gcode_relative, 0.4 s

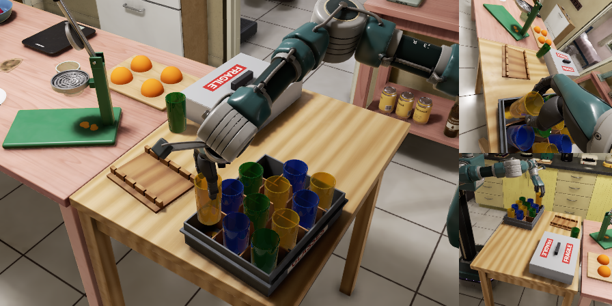R 525 122 170, -1 -1 -100, 69 -72 0, 45, tips 15 16 124, 24 77 125, 6 76 125, -10 43 56, -22 42 51. Camera 130 726 832, 39 -67 -63, -87 -50 0

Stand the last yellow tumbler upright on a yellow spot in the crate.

G91 G1 X0.0 Y0.2 Z-55.0 A0.0 B-0.4 C-0.5 S30.6
